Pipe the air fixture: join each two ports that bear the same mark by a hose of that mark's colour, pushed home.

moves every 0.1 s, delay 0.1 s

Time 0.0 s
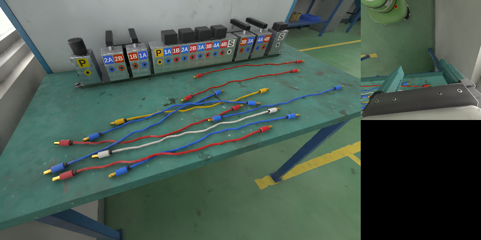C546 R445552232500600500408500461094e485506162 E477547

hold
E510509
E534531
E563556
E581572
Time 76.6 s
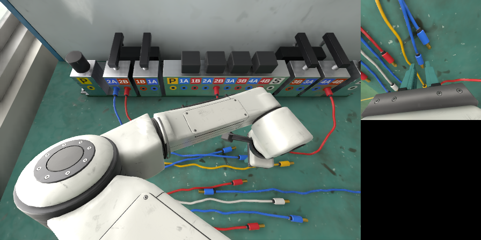C567 R552625270520598497514500599029e463548244 E500567

hold
R500500500
hold
hold
hold
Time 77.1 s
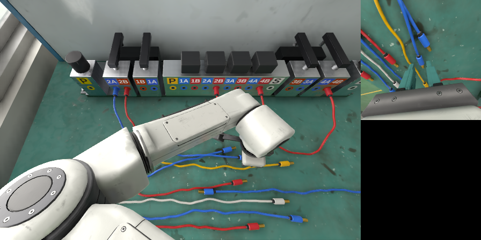C567 R551625270524597497514500599030e462548242 E500567

hold
hold
hold
R501500499
hold
R500500499
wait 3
R501503500500497501500
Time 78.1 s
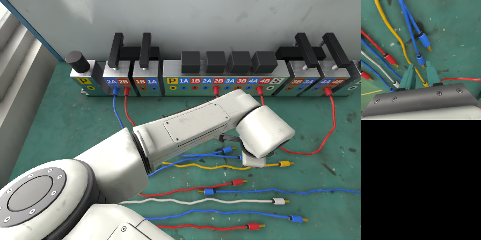C567 R551625270524597497513500599030e462548242 E500567

R501508500500495502500
R501513500500493502500
R500516500500493502500
R500516500500495501500
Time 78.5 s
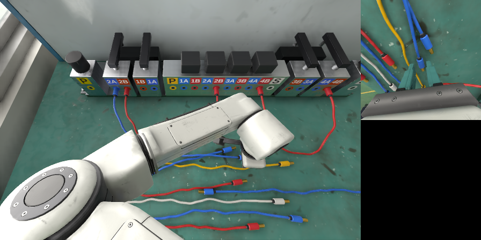C567 R551630270522598499505500600030e464552242 E500567

R500514500
R500508500
hold
hold
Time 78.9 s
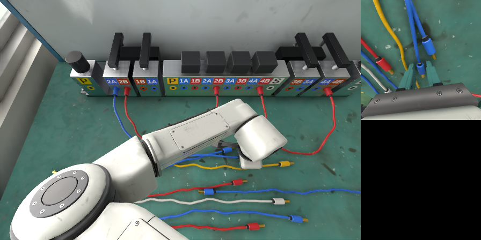C567 R551634270522598499503500600030e464555241 E500567

R500499499501500500470
hold
hold
R500500500
hold
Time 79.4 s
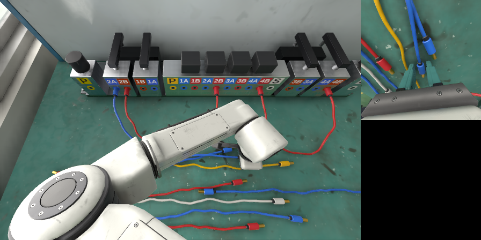C567 R551633270522598500503499600029e464555241 E500567

R500500500
hold
hold
R500498500
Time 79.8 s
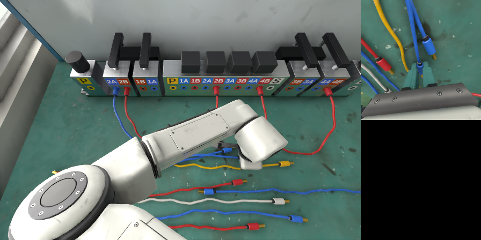C567 R551633270522598500503500600016e464555241 E500567

R499486502499498501500
R497474505499495501500
R493474511500489501500
R489480516500484502500
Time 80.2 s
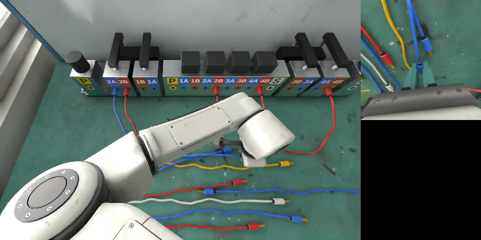C567 R549626272520598501495500600016e463551241 E500567

R487486519499481502500
R487489519499481502500
R487491519500480502500
R487491520500480502500
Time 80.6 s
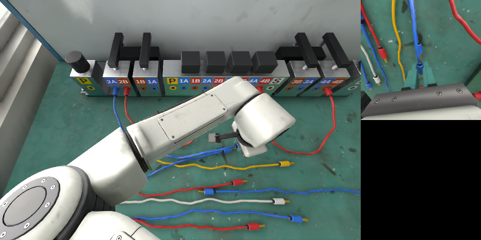C567 R544620280517598505468501595016e462549240 E500567

R487491520500480502500
R487490519500481501500
R487490519501481501500
R487490520501481501500e499496501
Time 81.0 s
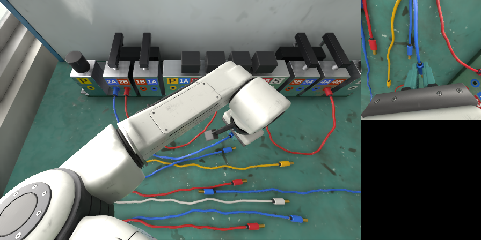C567 R538616289513599509442500582016e462549239 E500567

R487491520501480501500e499496502
R487491519501480500500
R487490519501481500500
R487490519501481500500
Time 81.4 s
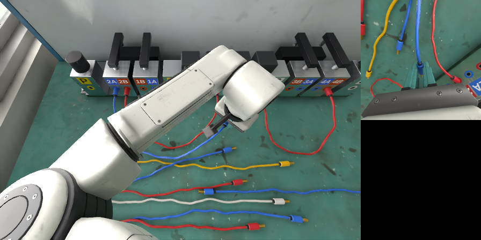C567 R533612297509599514421499562016e461548240 E500567

R487490519502480500500
R487490520502480500500
R487490520502481499500
R487491520503481499500
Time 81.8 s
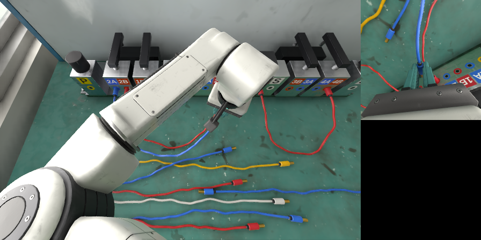C567 R527608305505598518407498537016e462548240 E500567

R486493520503481499500e501499503
R487498521502481499500e502500505
R488508524502482499500
R489518524503484499500
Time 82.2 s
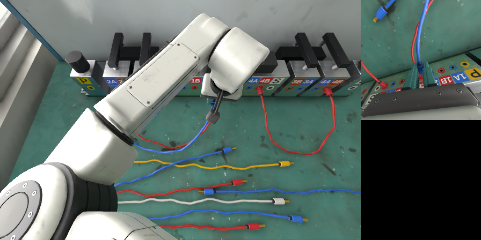C567 R522608315501597522401499510016e463550242 E500567

R493524519502489499500
R497524512
R500515506
R500505502
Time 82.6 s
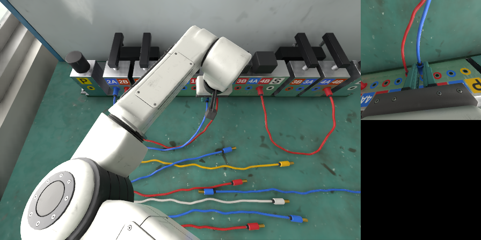C567 R520617320500597524400500500016e466556244 E500567

hold
hold
R500499503
R500499506
R500499508
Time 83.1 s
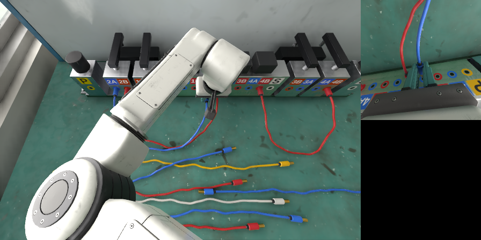C567 R520617321500597524400500500016e466556245 E500567

R500499509
R500499509
R500499510501500500500
R500499512503500500500e501498505
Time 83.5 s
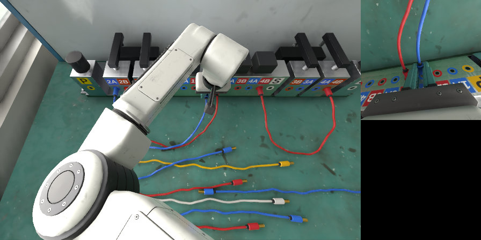C567 R520617325500597523400500500016e468555247 E500567

R500498515505500500500e501498504
R500497513505500500500
R500497516506500500500
R500496516
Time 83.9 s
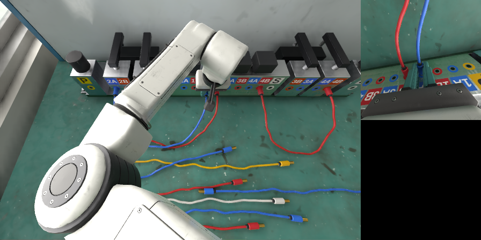C567 R520617327500597524400500500016e468555249 E500567

hold
R500496512506500499500
hold
hold
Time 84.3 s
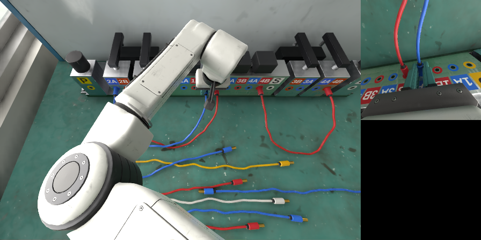C567 R520617328500597525400500500016e468555249 E500567

R500498506503501500500
R500499500500501500511
R500499499499501500500
hold
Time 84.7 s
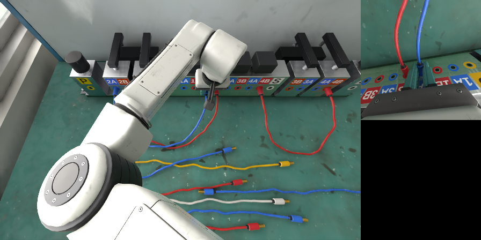C567 R520617327500597524400500500016e468555249 E500567

hold
hold
hold
R500498499500500500504
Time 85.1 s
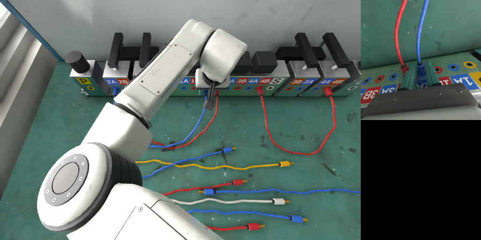C567 R520617327500597524400500500027e468555249 E500567

R501487495500501500500
R502477490500503501500
R504479483499509501500e492485495
R507490477497515502500
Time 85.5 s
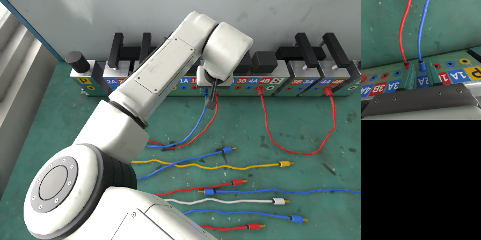C567 R521610323501597524400499506031e466551247 E500567

R509499474497519502500
R510503474497519502500
R510505475497519502500
R510505476498519502500
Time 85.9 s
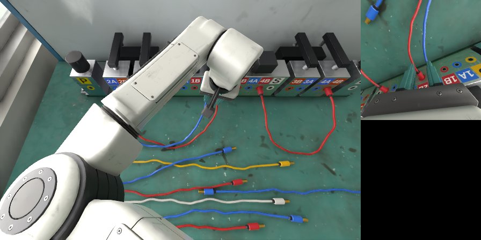C567 R525611313503598519406497533031e464549244 E500567

R509506475498519501500
R509505475498519501500e495495492
R509505475497519501500
R509505476498519501500
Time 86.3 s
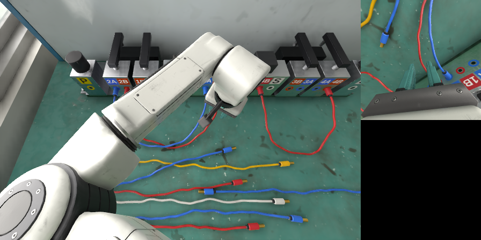C567 R528613302506599515419496558031e462548241 E500567

R510506475498519500500
R510505475498519500500
R509505476498519500500
R509505476499519500500
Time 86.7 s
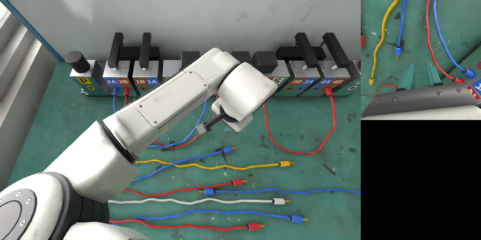C567 R532616292509599510438498579031e461547238 E500567

R509505475499519500500
R509505475499519500500
R509506476499519499500e498495497
R509509477499518499500
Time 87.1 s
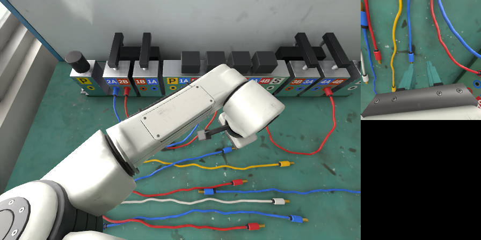C567 R536618282512599506462499593031e460546236 E500567

R507515482499514499500
R505520489499509499500
R502515494
R501505498500501500500
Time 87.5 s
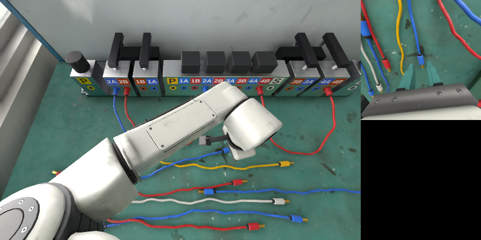C567 R538625276514599503476500597031e460549235 E500567

R500500500
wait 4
R499499501
hold
hold
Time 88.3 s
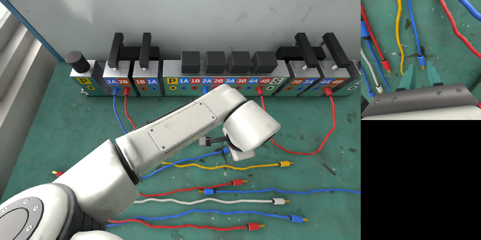C567 R538625277514599503476500597031e460549235 E500567

hold
R499510500500499500500
R499520500
R499522500500499500500
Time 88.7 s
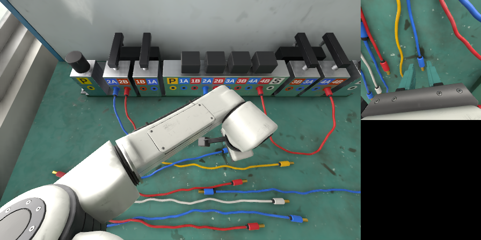C567 R538629277514599503475500597031e460551234 E500567

R500517500
R500510500
hold
hold
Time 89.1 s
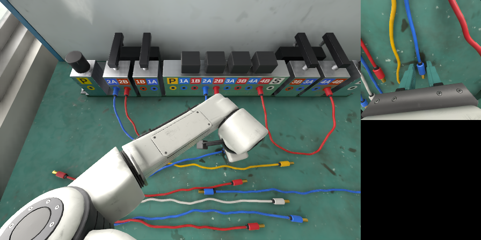C567 R538634277514599503475500597031e461554234 E500567

R500499500500500501470
hold
hold
hold
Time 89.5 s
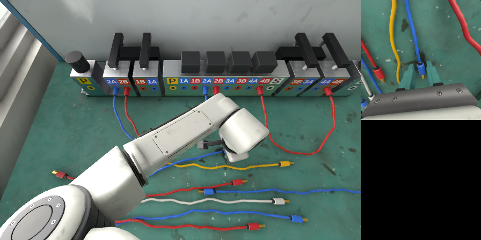C567 R538634277513599503475500597031e461554234 E500567

hold
hold
hold
hold
R500500500
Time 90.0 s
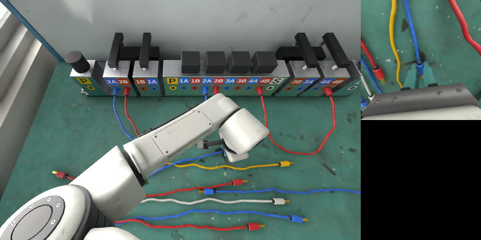C567 R538634277513599503475500597016e461554234 E500567

hold
R500498500
R500486500
R503474501500498500500
R513468506500493500500
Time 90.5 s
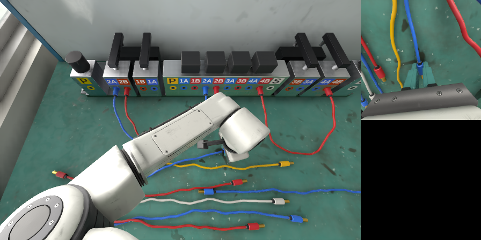C567 R538630277513599503475500597015e461551235 E500567

R523470513500488500500
R531478517499484501500
R534486519499482501500
R535490519499481501500
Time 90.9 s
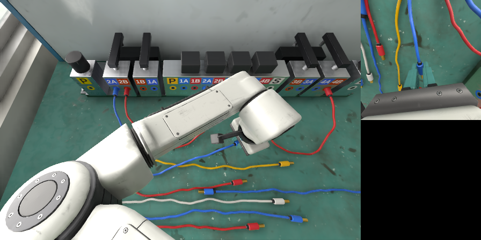C567 R548619282511599505457500590015e467554248 E500567

R535491519500481501500e529511539
R535491518500481501500e531509538
R535491519500481500500e532509535
R535491519500481500500e533508533
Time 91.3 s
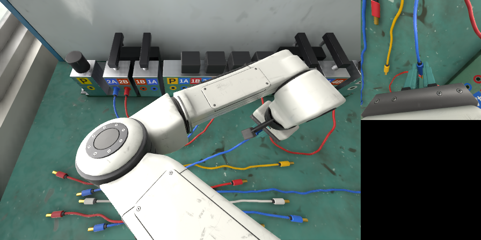C567 R562615290508599507434500575015e480558264 E500567

R535490519501481500500
R535490518501481500500
R535491519501481500500
R535491519501482500500
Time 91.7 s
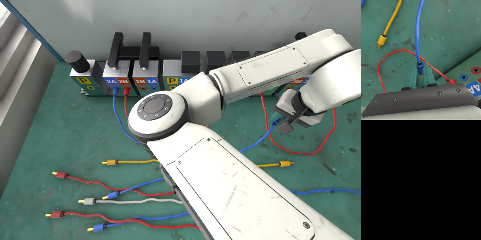C567 R577611298506599509416500554015e495560277 E500567

R535491519501482500500
R534490519501481500500e538497522
R535491519501481500500e538495520
R535492519501481499500e538496517
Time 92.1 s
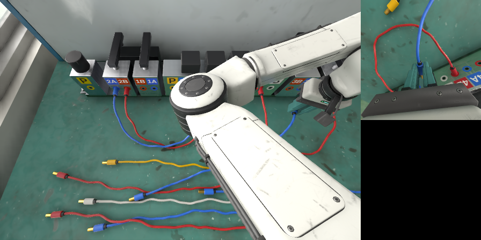C567 R592607306503599511404499529015e512560286 E500567

R534497520501482499500e537498514
R530509522502484499500
R524522523502487499500
R513527517501493500500
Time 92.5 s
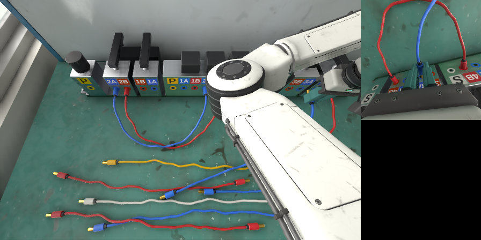C567 R605609315500599513400500504015e526561290 E500567

R505524511
R500515505
hold
hold
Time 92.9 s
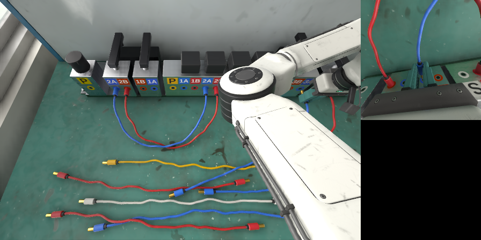C567 R608617320500599514400500501015e528564289 E500567

hold
R500500503500499500500
R500500507
R500500509
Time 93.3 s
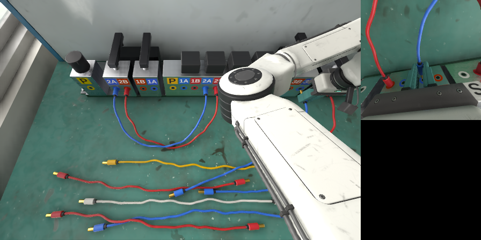C567 R608618321500599514400500500015e529563289 E500567

R500500509
R500499509
R500499511501500499500
R500499512502500499500e500495503
